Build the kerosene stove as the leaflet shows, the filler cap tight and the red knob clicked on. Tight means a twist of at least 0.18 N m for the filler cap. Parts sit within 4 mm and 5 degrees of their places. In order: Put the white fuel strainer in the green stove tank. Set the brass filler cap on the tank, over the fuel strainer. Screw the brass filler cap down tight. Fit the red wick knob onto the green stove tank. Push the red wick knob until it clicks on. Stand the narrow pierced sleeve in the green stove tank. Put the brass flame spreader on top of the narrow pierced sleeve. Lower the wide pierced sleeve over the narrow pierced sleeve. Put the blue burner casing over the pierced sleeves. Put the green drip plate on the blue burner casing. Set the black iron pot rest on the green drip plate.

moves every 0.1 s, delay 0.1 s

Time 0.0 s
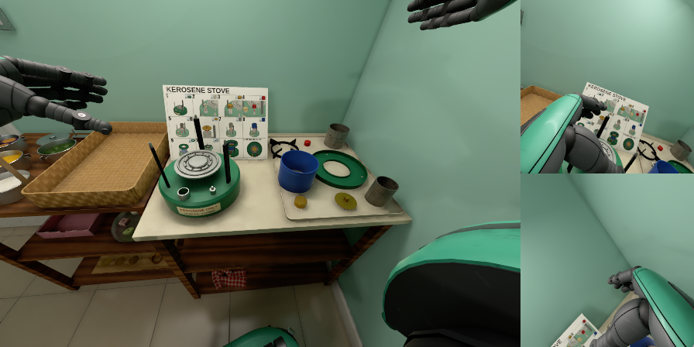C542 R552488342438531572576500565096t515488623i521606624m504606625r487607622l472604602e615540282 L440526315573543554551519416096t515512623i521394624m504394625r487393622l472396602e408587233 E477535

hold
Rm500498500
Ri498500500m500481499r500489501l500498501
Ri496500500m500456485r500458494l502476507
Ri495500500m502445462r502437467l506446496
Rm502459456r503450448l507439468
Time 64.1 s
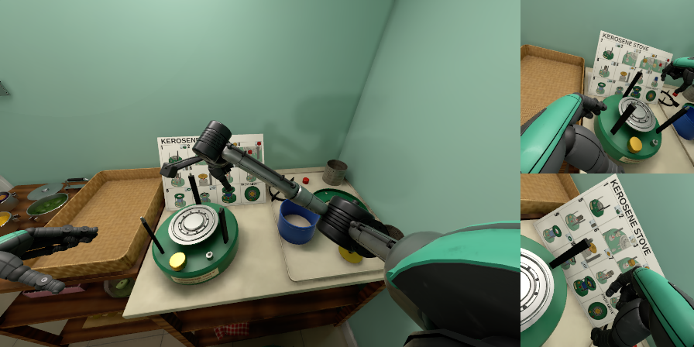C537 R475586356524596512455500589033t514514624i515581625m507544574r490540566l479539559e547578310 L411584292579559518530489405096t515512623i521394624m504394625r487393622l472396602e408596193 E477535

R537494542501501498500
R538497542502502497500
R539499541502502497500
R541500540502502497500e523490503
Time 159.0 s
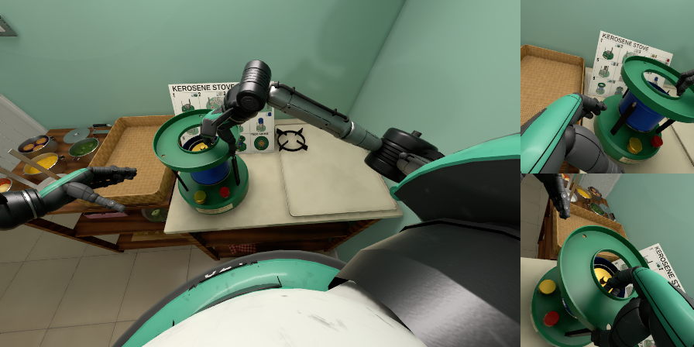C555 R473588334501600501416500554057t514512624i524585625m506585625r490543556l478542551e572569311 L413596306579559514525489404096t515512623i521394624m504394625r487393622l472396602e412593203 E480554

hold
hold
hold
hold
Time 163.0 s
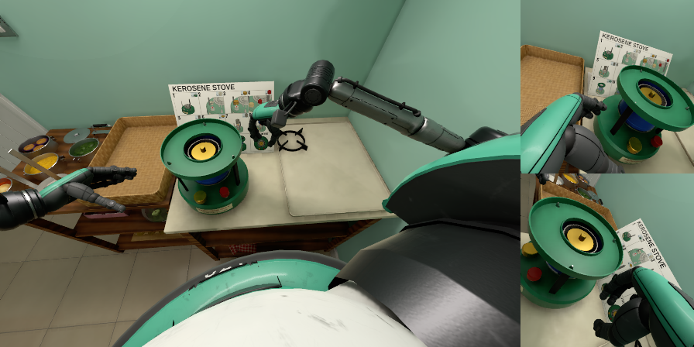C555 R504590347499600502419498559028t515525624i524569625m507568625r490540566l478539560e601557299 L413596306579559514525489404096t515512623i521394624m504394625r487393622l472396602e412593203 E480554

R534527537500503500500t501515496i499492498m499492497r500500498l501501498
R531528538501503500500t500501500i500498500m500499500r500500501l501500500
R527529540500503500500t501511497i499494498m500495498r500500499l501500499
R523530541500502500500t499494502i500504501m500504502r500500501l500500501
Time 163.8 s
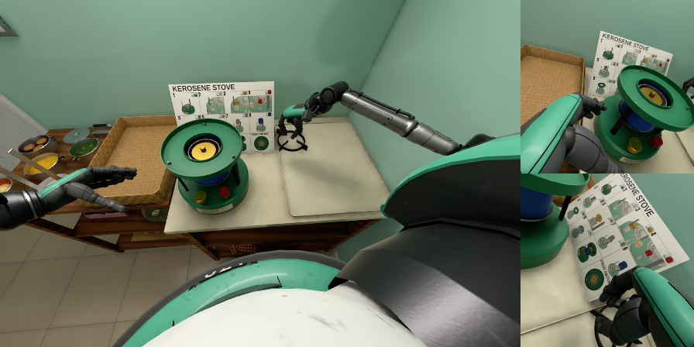C555 R528615381499600500424499565023t515528624i523566625m506566625r490540566l479539560e596563300 L413596306579559514525489404096t515512623i521394624m504394625r487393622l472396602e412593203 E480554

R506529540
R503527535500502499500
R500526527
R498524520
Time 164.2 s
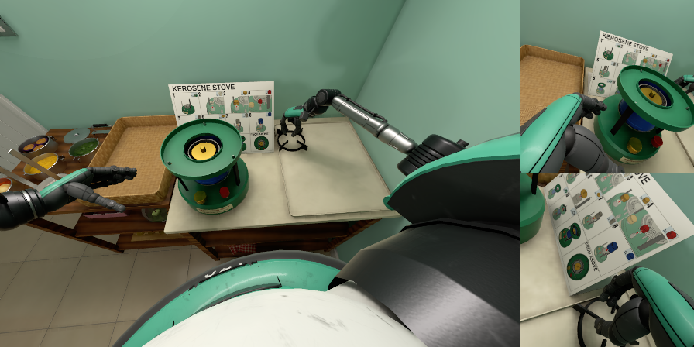C555 R531626396499600500426499567023t515528624i523566625m506566626r490540566l479539560e585567305 L413596306579559514525489404096t515512623i521394624m504394625r487393622l472396602e412593203 E480554

R498515511
hold
hold
R500499500
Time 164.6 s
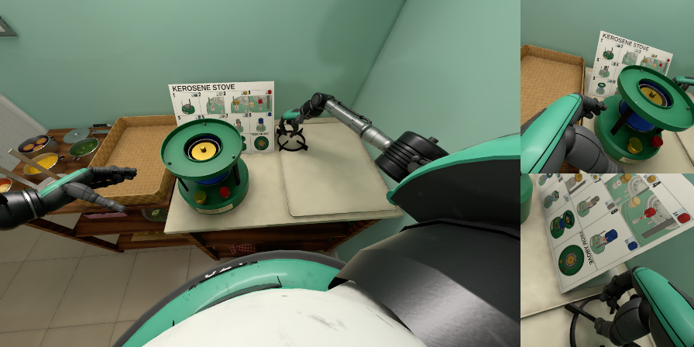C555 R531633401499600500426499568023t515528624i523566625m506566626r490540566l479539560e578569309 L413596306579559514525489404096t515512623i521394624m504394625r487393622l472396602e412593203 E480554

hold
hold
hold
hold
R500512500501501500500
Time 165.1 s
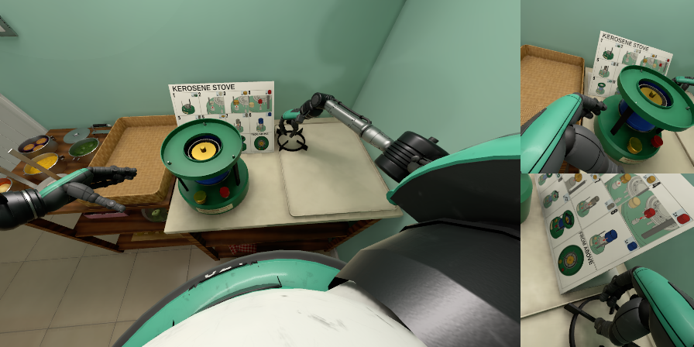C555 R531632401500600501426499568023t515528624i523566625m506566626r490540566l479539560e577569309 L413596306579559514525489404096t515512623i521394624m504394625r487393622l472396602e412593203 E480554

R501525500
R501530500
R500525501
R500519500
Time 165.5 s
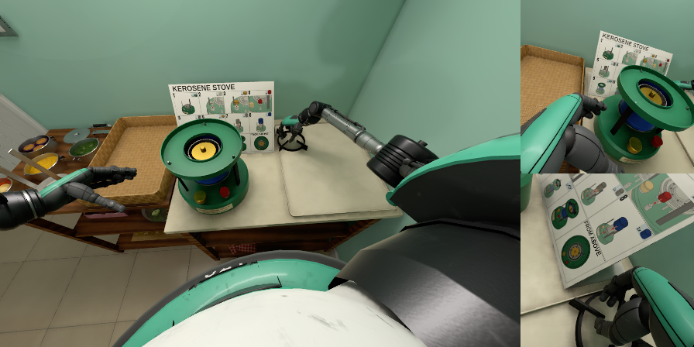C555 R531643402500600501427499568023t515528624i523566625m506566626r490540566l479539560e572572309 L413596306579559514525489404096t515512623i521394624m504394625r487393622l472396602e412593203 E480554

R500513500
R500506500
R500502500
hold
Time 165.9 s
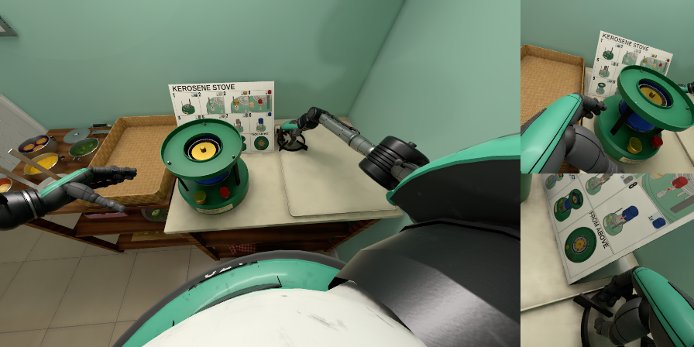C555 R531646402500600501427499568023t515528624i523566625m506566626r490540566l479539560e570573309 L413596306579559514525489404096t515512623i521394624m504394625r487393622l472396602e412593203 E480554

hold
Rt500505500i500495500m500495500
hold
Rt500505500i500495500m500494500
Rt500504500i500494500m500494500
Rt500504500i500495500m500494500
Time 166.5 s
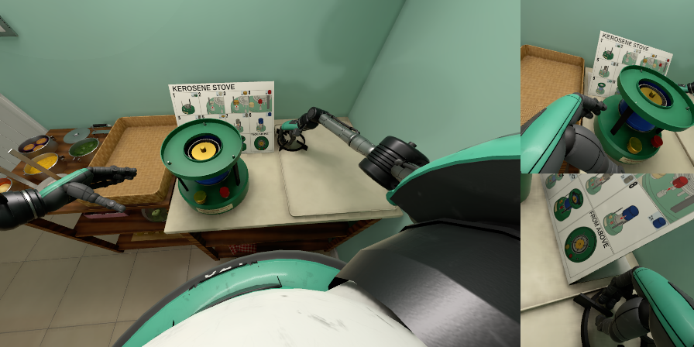C555 R531646402500600501427499568013t515533624i523561626m506560626r490540566l479539560e570573309 L413596306579559514525489404096t515512623i521394624m504394625r487393622l472396602e412593203 E480554

Rt500504500i500494500m500494500
Rt500504500i500494500m500494500
Rt500504500i500494499m500499499
Rt500501500i500498499m500498499
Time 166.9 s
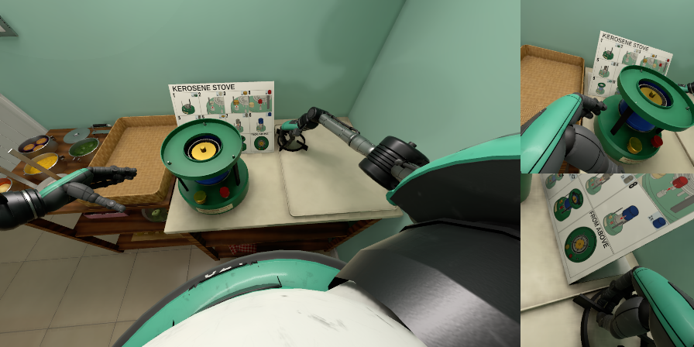C555 R531646402500600501427499568003t515536625i524554626m506554626r490540566l479539560e570573309 L413596306579559514525489404096t515512623i521394624m504394625r487393622l472396602e412593203 E480554

Rt502518493i498492496m499491495r500500498l500500499
Rt504534482i496484492m499483490r500500497l500500497
Rt507543473i495479489m498479487l501500497
Rt507541474m499479487r500500497
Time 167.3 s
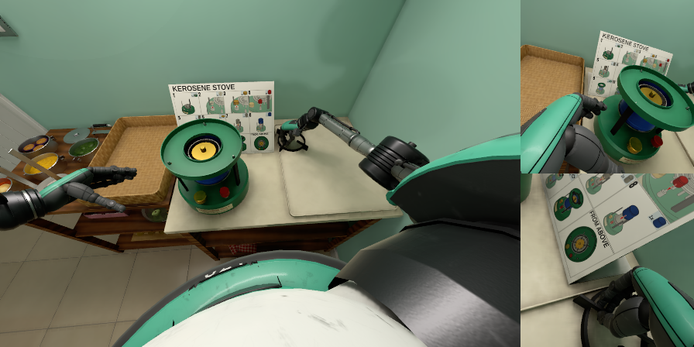C555 R531647402500600501427499568000t515539624i524553625m505553625r490540564l478539558e570573309 L413596306579559514525489404096t515512623i521394624m504394625r487393622l472396602e412593203 E480554

Ri494478489m499478487r500500497l501501498
Rt506540475l501500498
Ri495477488r500500497l500500498
Ri494478488l500500498
hold
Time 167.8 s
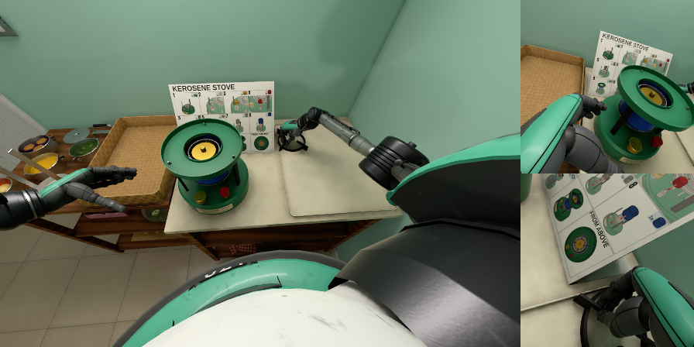C555 R531646402499600502427499568000t515539624i523553625m506553625r490540560l479540554e570573309 L413596306579559514525489404096t515512623i521394624m504394625r487393622l472396602e412593203 E480554

Rt506541474r500501497l500501498e497503499
R500499500e494506497
Re492508496
Rr499501499l500501499e491509496
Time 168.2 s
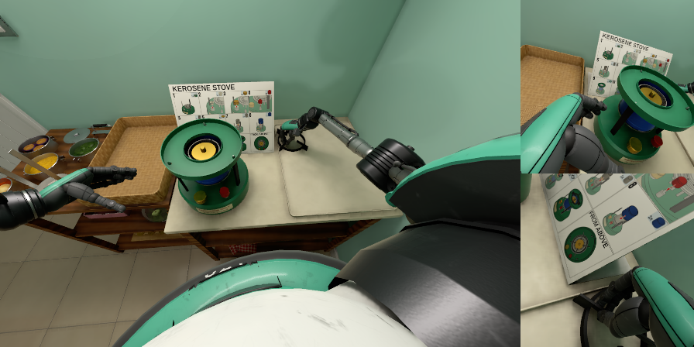C555 R531646402499600501427499568000t515539624i524552625m506553625r490541557l479541552e568575308 L413596306579559514525489404096t515512623i521394624m504394625r487393622l472396602e412593203 E480554

hold
Re495505498
Rr500502499
hold
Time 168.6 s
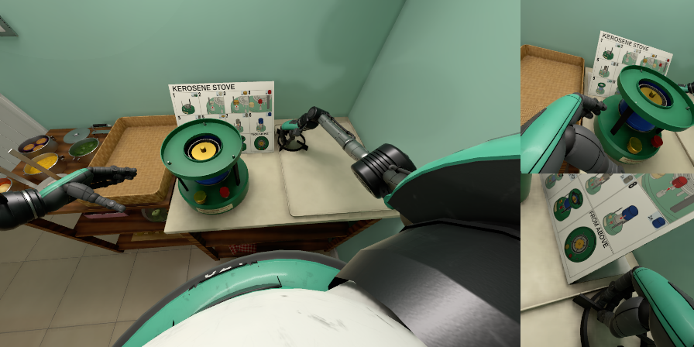C555 R531646402499600501427499568000t515539624i524552625m506552625r490542556l478542552e566577307 L413596306579559514525489404096t515512623i521394624m504394625r487393622l472396602e412593203 E480554

hold
R501493497
R502487494
R504480487500497499500
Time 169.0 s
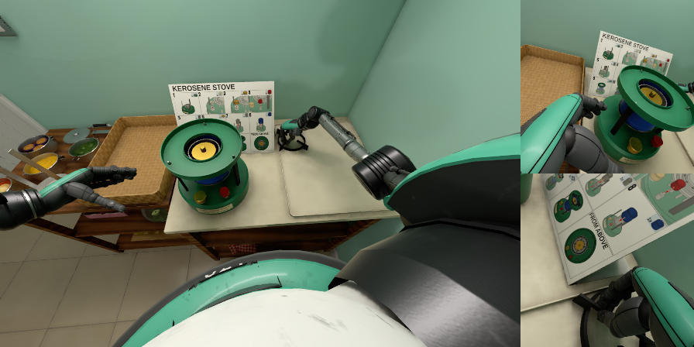C555 R531645401500600502427499568000t515539624i524552625m506553626r490543556l478542551e567577306 L413596306579559514525489404096t515512623i521394624m504394625r487393622l472396602e412593203 E480554

R504475481500494499500
R505475479500493500500
R504477479500493500500
R503479479500493500500
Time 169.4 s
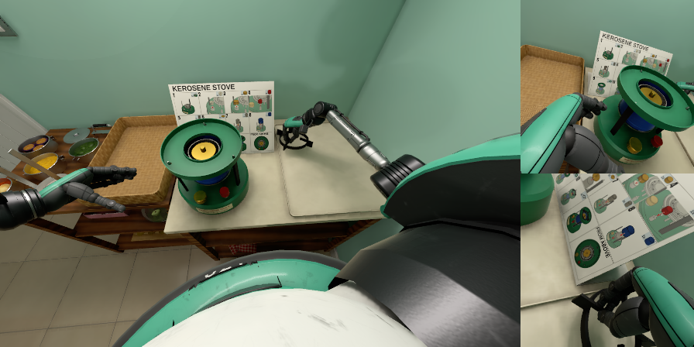C555 R533635393500600502421499562000t515540623i524552625m506553626r490543556l478542551e579579300 L413596306579559514524489404096t515512623i521394624m504394625r487393622l472396602e412593203 E480554

R502480479500493500500
R502480480500493500500m498477485
R502480480501493499500
R501480480501493500500
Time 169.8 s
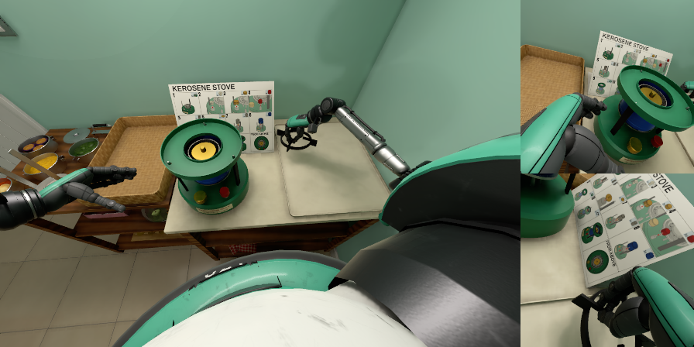C555 R534627384501600503415499553000t515540623i524552625m506553626r490543556l478542551e587577295 L413596306579559514525489404096t515512623i521394624m504394625r487393622l472396602e412593203 E480554

R500481479500493500500
R499479478500492500500
R499477477500491499500
R498472473501490499500
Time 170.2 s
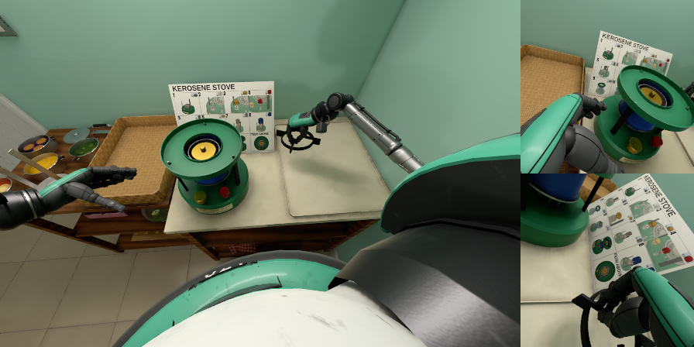C555 R533619375501600504410499544000t515540623i524552625m506553626r490543556l478542551e594575291 L413596306579559514525489404096t515512623i521394624m504394625r487393622l472396602e412593203 E480554

R496468468501488500500
R493464464501486500500
R490461463500485499500
R487459463500484499500
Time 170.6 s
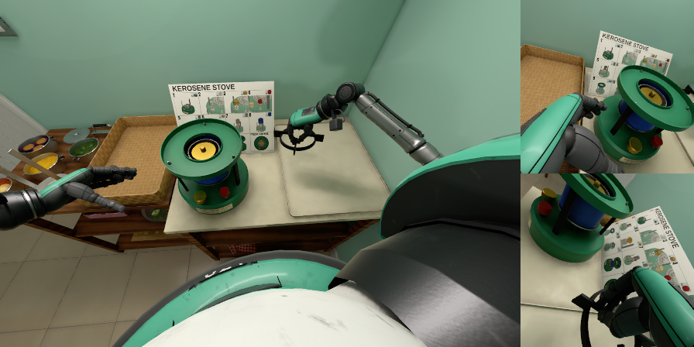C555 R531605361501600505404499526000t515540623i524552625m506553626r490543556l478542551e602569288 L413596306579559514524489404096t515512623i521394624m504394625r487393622l472396602e412593203 E480554

R484459465501483500500
R480460467501483500500
R476460469501483500500
R472460472501483500500
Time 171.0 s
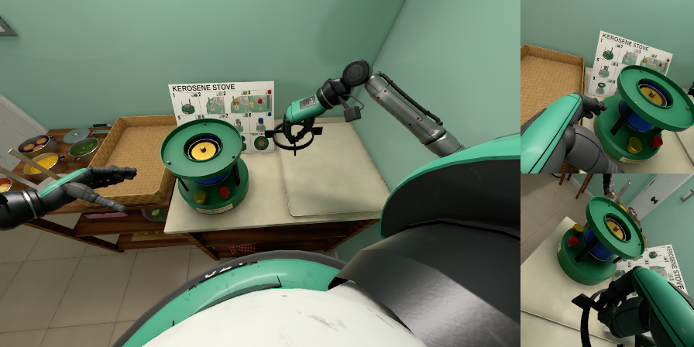C555 R523589347500600507400500503000t515540623i524552625m506553626r490543556l478542551e603565290 L413596306579559514525489404096t515512623i521394624m504394625r487393622l472396602e412593203 E480554

R468461475501482500500
R464463478501482500500
R460466482501482501500t507540475m498477484
R456469486501482501500
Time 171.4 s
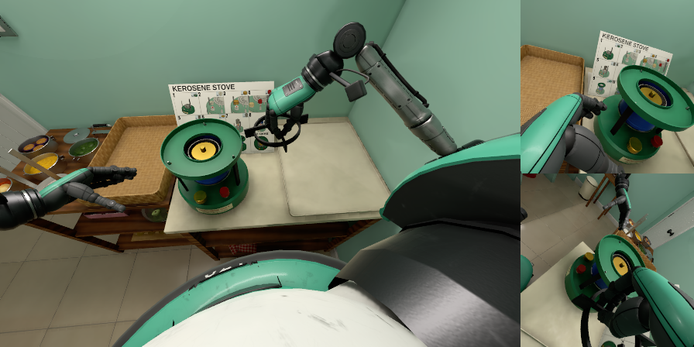C555 R509574338498600509403500477000t515540623i524552625m506553626r490543556l478542551e593565302 L413596306579559514525489404096t515512623i521394624m504394625r487393622l472396602e412593203 E480554

R453472489501481501500
R450478494501481500500
R448484498501481501500
R448492502502481501500
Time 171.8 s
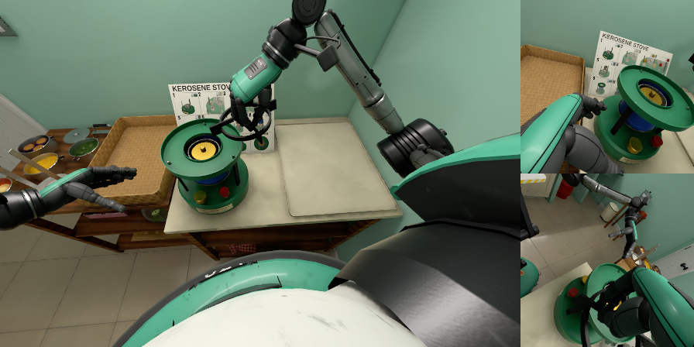C555 R488565335496600509412501452000t515539624i524552625m506553626r490543556l478542551e571564315 L413596306579559514525489404096t515512623i521394624m504394625r487393622l472396602e412593203 E480554

R449501505502481501500
R454514507502481501500
R461525508501481502500
R473531507501483502500
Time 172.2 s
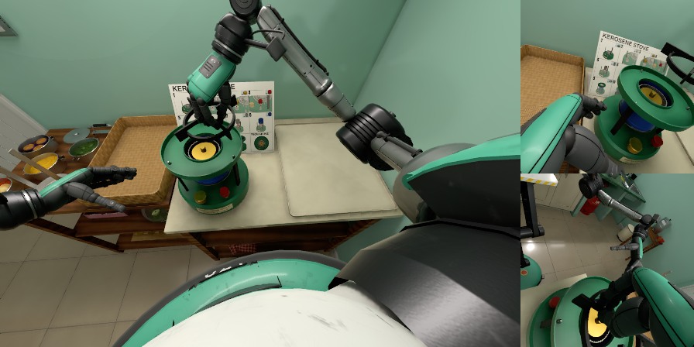C555 R469570338493599509429501430000t515539624i524552625m506553626r490543556l478542551e552561320 L413596306579559514525489404096t515512623i521394624m504394625r487393622l472396602e412593203 E480554

R484532505501487502500
R493526503501492502500
R498519501501496501500
R500511500
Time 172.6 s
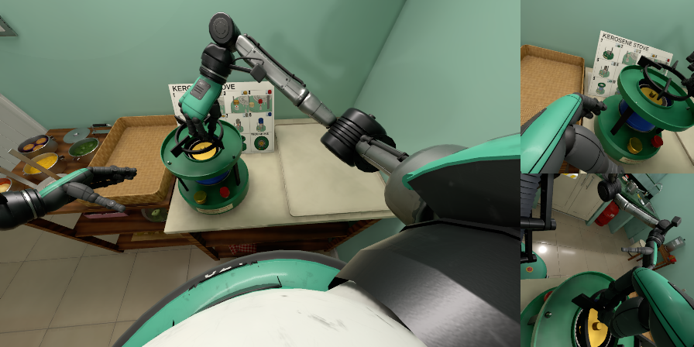C555 R464580339490599508439501421000t515539624i524552625m506553626r490543556l478542551e547563318 L413596306579559514525489404096t515512623i521394624m504394625r487393622l472396602e412593203 E480554

R500506500
hold
hold
hold
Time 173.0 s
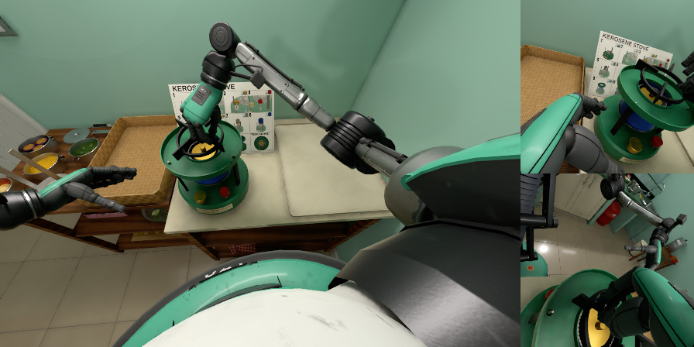C555 R464582339491599509439501421000t515539624i524552625m506553626r490543556l478542551e547564318 L413596306579559514525489404096t515512623i521394624m504394625r487393622l472396602e412593203 E480554

R501503500497501503500
R500508500495502504500
R500511501493503505500
R499509501493503505500
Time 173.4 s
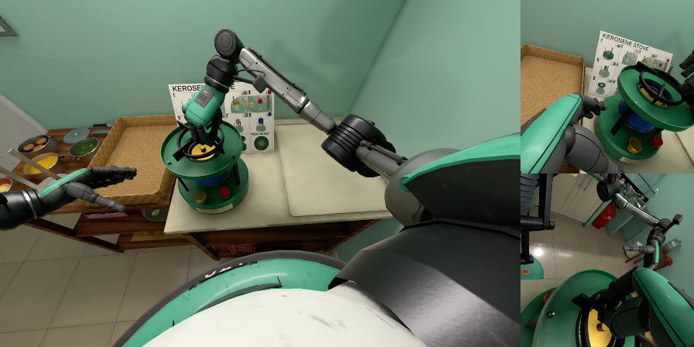C555 R464585339486599503437494422000t515539624i524552625m506553626r490543556l478542551e548567317 L413596306579559514525489404096t515512623i521394624m504394625r487393622l472396602e412593203 E480554

R500506500
hold
hold
hold
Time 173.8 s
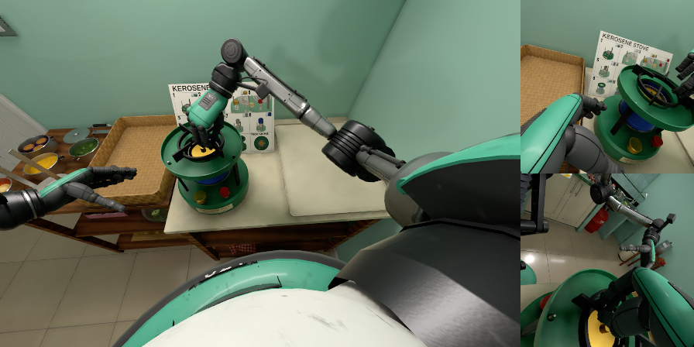C555 R464587339484599499436489424000t515539624i524552625m506553626r490543556l478542551e549568316 L413596306579559514525489404096t515512623i521394624m504394625r487393622l472396602e412593203 E480554

hold
R500501501
R500505501499499501500t508540475i494478488m498476483
R500508500
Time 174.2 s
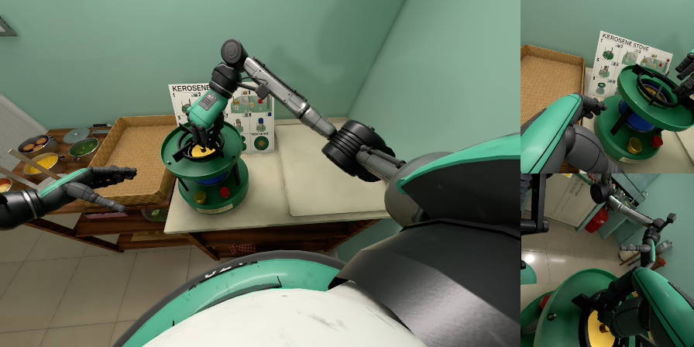C555 R464588339484599499437489423000t515539624i524552625m506553626r490543556l478542551e549568316 L413596306579559514525489404096t515512623i521394624m504394625r487393622l472396602e412593203 E480554

R500509499
R500508499
R500506500
hold
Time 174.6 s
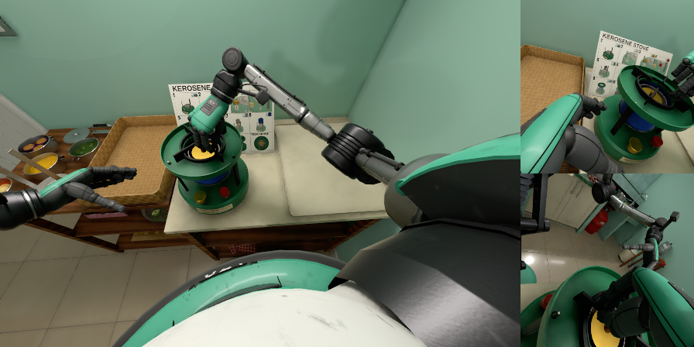C555 R464591339483599498437488423000t516539624i523553625m506552625r490543556l478542551e549570315 L413596306579559514525489404096t515512623i521394624m504394625r487393622l472396602e412593203 E480554

hold
R501500500
hold
Rt505532483i496483492m499482489
R500500500500501500500t501512496i499494498m500494497
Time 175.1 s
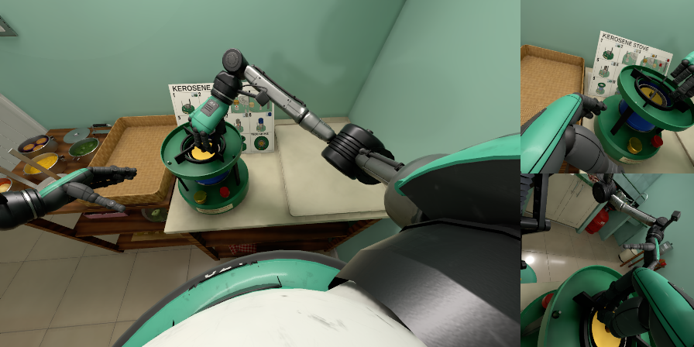C555 R464591339483599498437488423000t516539624i525553625m506552625r490543556l478542551e549570315 L413596306579559514525489404096t515512623i521394624m504394625r487393622l472396602e412593203 E480554

R500500500500502500500t500499500i498501500m500501500
R500501500500501500500i496502500
R500501500500499500500t499499500i499502500m500502500
R500500500500500500500t500499500i499502500
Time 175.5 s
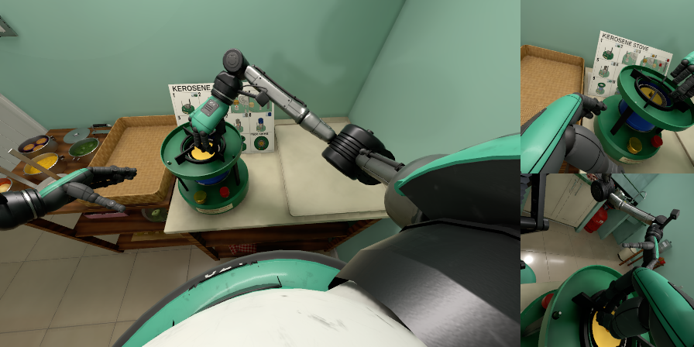C555 R464592339483599498436488424003t516537624i524555625m506555626r490543556l478542551e549570315 L413596306579559514525489404096t515512623i521394624m504394625r487393622l472396602e412593203 E480554

R500498500t500495500i500506500m500507500r500499501l500499501
R500494500500500500500t499489500i500511500m500512500r500499502l500498504
R501487499500499500500t499485500i500515500m500515499r500498506l500499503
R503479498500499500500t499484500i500516500m500516499r500499504l501498503
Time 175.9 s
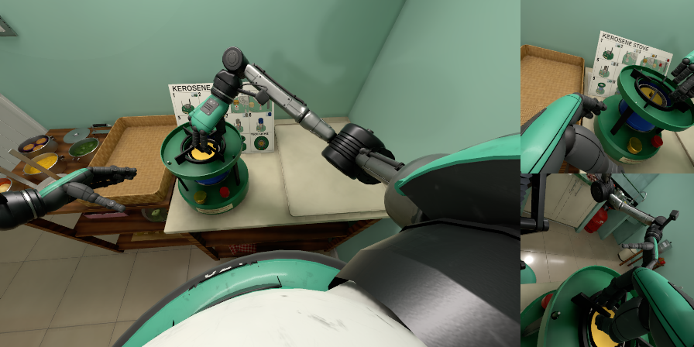C555 R464589339484599498436488424024t515527624i523566626m506566626r490542559l478540554e549569315 L413596306579559514525489404096t515512623i521394624m504394625r487393622l472396602e412593203 E480554

R506473496t500490500r500499507l501499504
R518472488m500506500r500499505
R531477480r500499503l500501503
R540487474r500500502l500500502
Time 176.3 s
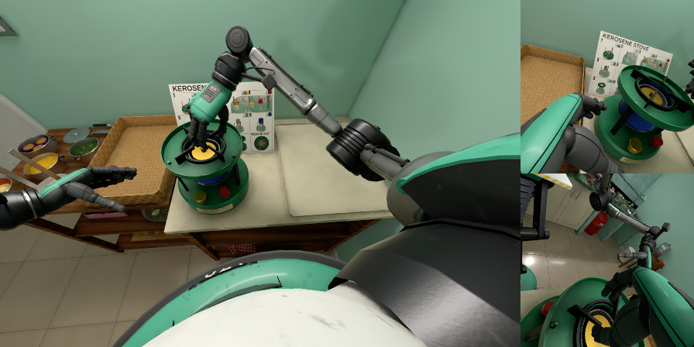C555 R471579335483599499437488424045t515517624i523576625m506577625r490540565l478539558e555568316 L413596306579559514525489404096t515512623i521394624m504394625r487393622l472396602e412593203 E480554

R543496471r500500501
R544503470
R543506471
R537507476
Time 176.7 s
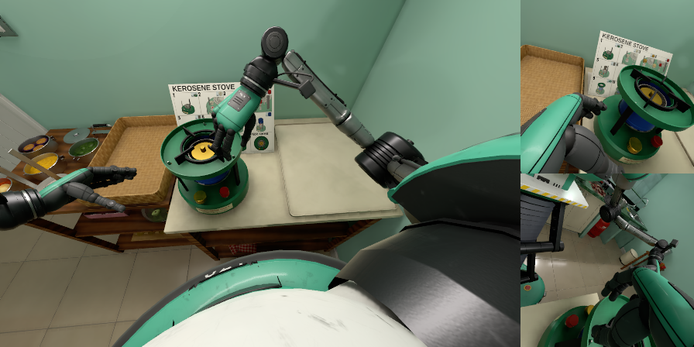C555 R488579323483599499437488424045t515517624i523576625m506577625r490540566l478539560e572573309 L413596306579559514524489404096t515512623i521394624m504394625r487393622l472396602e412593203 E480554

R528506481
R516504489
hold
hold
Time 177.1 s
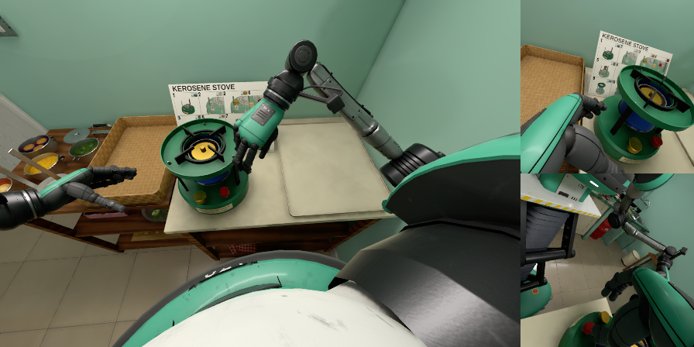C555 R496580318483599499437488424045t515517624i523576625m506577625r490540566l478539560e581573304 L413596306579559514525489404096t515512623i521394624m504394625r487393622l472396602e412593203 E480554

hold
hold
R491498506501500500500
R480496513502500501500
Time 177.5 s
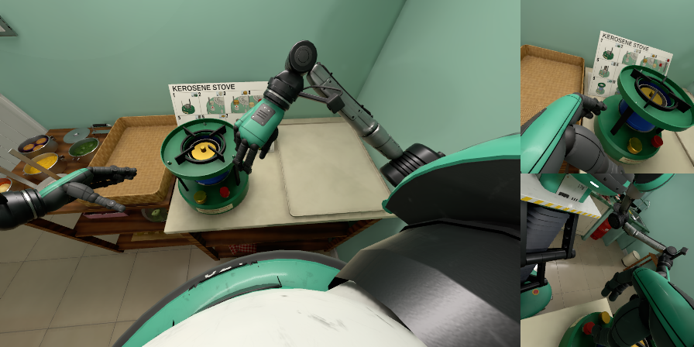C555 R495580319483599499437488423045t515517624i523576625m506577625r490540566l478539560e579573305 L413596306579559514525489404096t515512623i521394624m504394625r487393622l472396602e412593203 E480554

R466498521504500502500
R458502526505501502500
R454504529506501503500
R454504529507501503500
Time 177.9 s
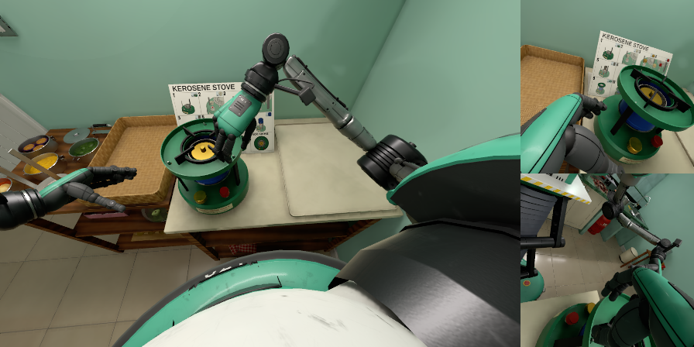C555 R479581329481598504436491423045t515517624i523576625m506577625r490540566l478539560e565572311 L413596306579559514525489404096t515512623i521394624m504394625r487393622l472396602e412593203 E480554

R455503529507501503500
R455501529507501504500
R454500530507501504500
R454499530507501503500
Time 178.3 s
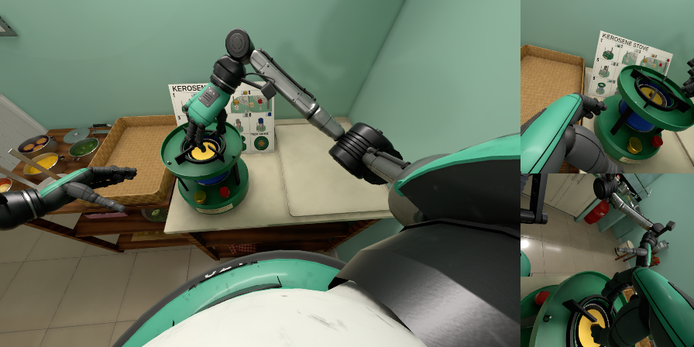C555 R460581341477596513436495423045t515517624i523576625m506577625r490540566l478539560e549568316 L413596306579559514525489404096t515512623i521394624m504394625r487393622l472396602e412593203 E480554

R454499530507501503500
R456499529506501503500
R464504524505501503500
R475508517
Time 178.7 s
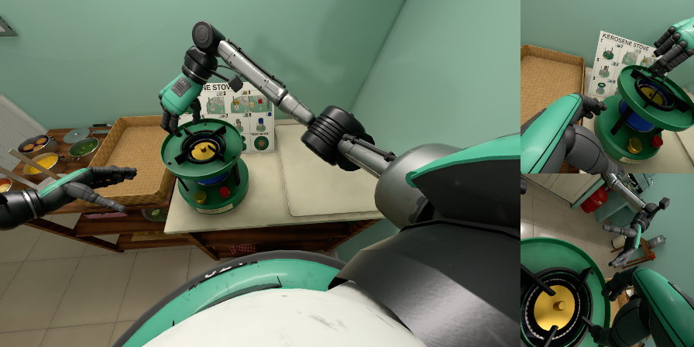C555 R443582353474595520435499424045t515517624i523576625m506577625r490540566l478539560e533559318 L413596306579559514525489404096t515512623i521394624m504394625r487393622l472396602e412593203 E480554

R488508510
R496503504
hold
hold
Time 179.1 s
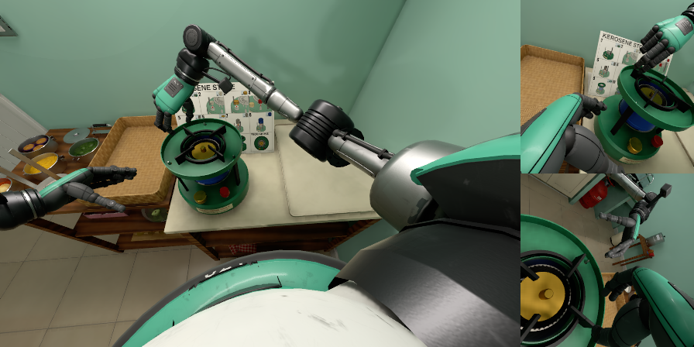C555 R439584355474594521435499424045t515517624i523576625m506577625r490540566l478539560e529558318 L413596306579559514525489404096t515512623i521394624m504394625r487393622l472396602e412593203 E480554

R501516501501501500500
R501529502
R501525502501501500500
hold
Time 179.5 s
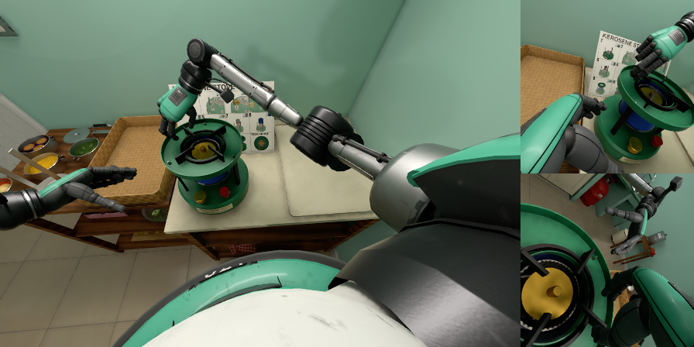C555 R440592356474594523434500425045t515517624i523576625m506577625r490540566l478539560e530561316 L413596306579559514525489404096t515512623i521394624m504394625r487393622l472396602e412593203 E480554

R500500499
R499499497
R497500496
R496500495
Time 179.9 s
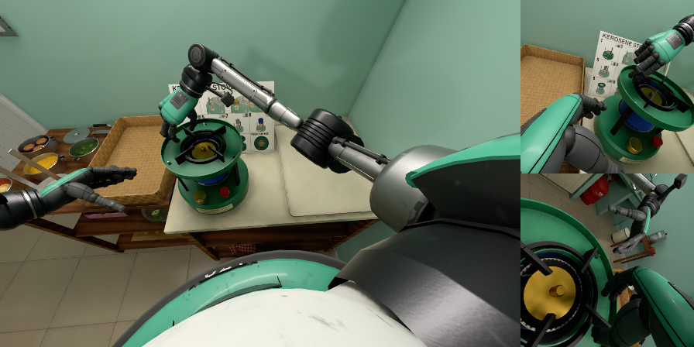C555 R439592355474594523434500425045t515517624i523576625m506577625r490540566l478539560e530562316 L413596306579559514525489404096t515512623i521394624m504394625r487393622l472396602e412593203 E480554

R496500496
R497499496
R498499497
hold
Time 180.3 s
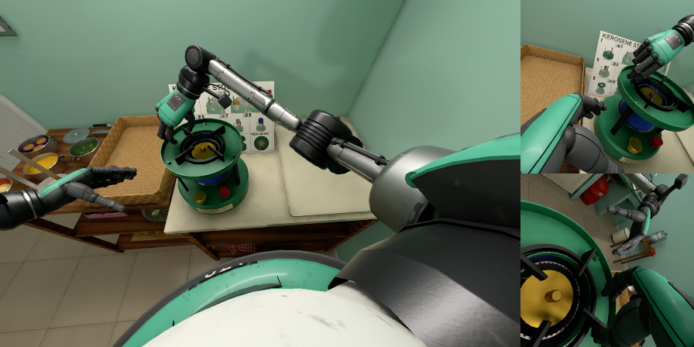C555 R438592354474594523434500425045t515516624i523576625m506577625r490540566l478539560e529562316 L413596306579559514525489404096t515512623i521394624m504394625r487393622l472396602e412593203 E480554

hold
hold
R502500502500498500500
R503500504500497500500t500501500
R504499505
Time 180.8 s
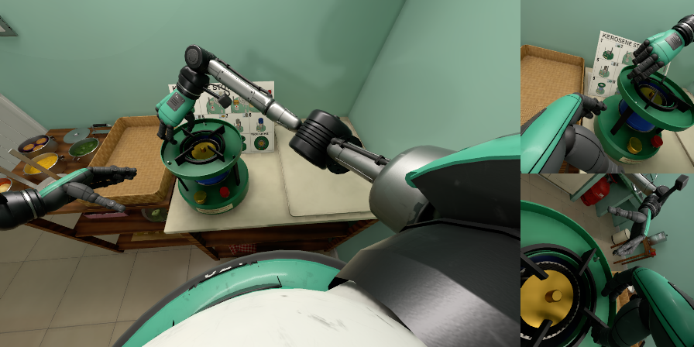C555 R438592354474594523435500424045t515516624i523576625m506577625r490540566l478539560e529562316 L413596306579559514525489404096t515512623i521394624m504394625r487393622l472396602e412593203 E480554

R504497503
R510488498500501500500
R519477493500502500500
R533475488500502500500e537508504
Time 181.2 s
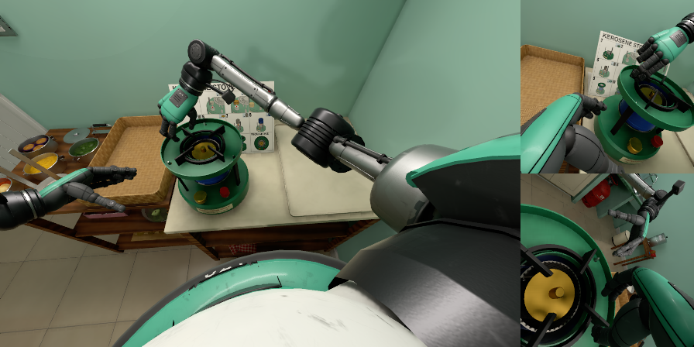C555 R442587354474594523435500424044t515517624i523576625m506577625r490540566l478539560e533562317 L413596306579559514525489404096t515512623i521394624m504394625r487393622l472396602e412593203 E480554

R544479483
R551485480
R552487480
R552490479
